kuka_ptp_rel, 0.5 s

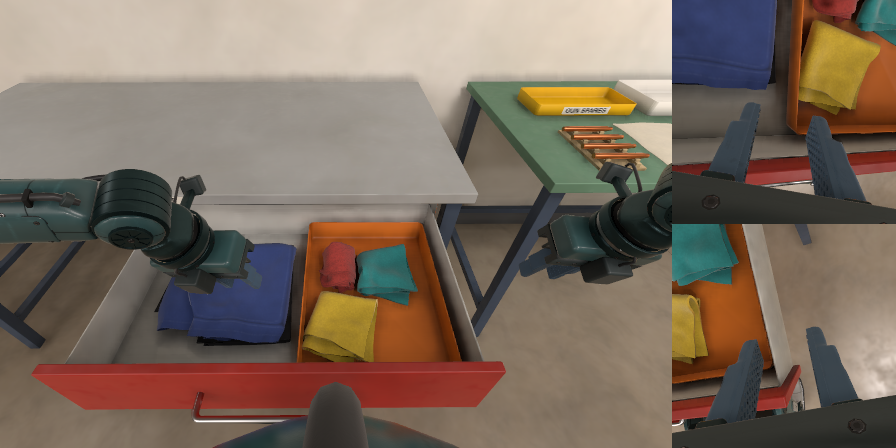R joints 102 80 -107 126 78 -65 50, 414 -305 266, 35 13 -93, 0 -99 -13, 34. L joints 98 54 -108 128 72 -60 71, 411 143 246, 30 -24 -92, -17 -97 19, 36. Torso joints 332. Base. Head 0 43. Camera 111 0 640, 73 0 -68, 0 -100 0

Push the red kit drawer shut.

R: PTP_REL {A1 -0.04, A2 -0.15, A3 -0.02, A4 -0.16, A5 0.03, A6 0.03, A7 0.00}
L: PTP_REL {A1 -0.05, A2 -0.04, A3 -0.01, A4 -0.17, A5 0.08, A6 0.07, A7 -0.14}
SET_base({forward -63.9, left -30.1, turn_left 0.00})
